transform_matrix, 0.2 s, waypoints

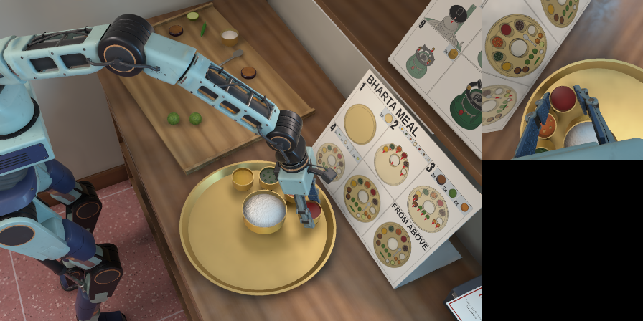R 621 -437 47, 23 -17 -96, -65 -76 -2, 56. Base. Camera 181 -1020 1151, 25 56 -79, 91 -41 -1
matrix: 0.727 -0.647 0.230 0.621 -0.624 -0.763 -0.169 -0.437 0.285 -0.021 -0.958 0.047; gripper: 0.056
base: 0.000 0.000 0.000

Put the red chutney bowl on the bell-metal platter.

matrix: 0.726 -0.647 0.232 0.621 -0.624 -0.762 -0.172 -0.437 0.288 -0.020 -0.957 0.038; gripper: 0.050
base: 0.000 0.000 0.001
